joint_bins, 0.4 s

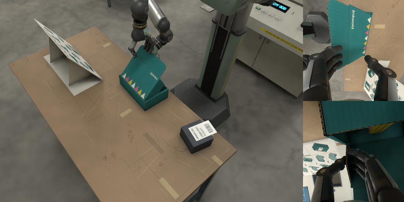R joints 84 18 -126 110 -53 -84 93, 585 -88 124, 91 -2 -41, 6 99 9, 0, tips 0 -21 143, 23 -6 144, 0 -5 144, -23 -5 144. L joints 114 -3 -120 67 -71 33 -24, 603 -11 274, 0 1 -100, 100 -5 0, 56, tips 0 38 145, 23 -36 147, 0 -36 147, -23 -36 146. Torso joints 795. Base. Camera 1143 722 1053, -39 -47 -79, -78 63 1

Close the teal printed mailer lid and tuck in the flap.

128 128 128 128 128 128 128 0 128 125 129 128 130 129 128 129 128 128 128 128 127 128 128 128 128 128 128 113 128 128 128 128 128 128 128 128 128 128 128 128 128 128 128 128
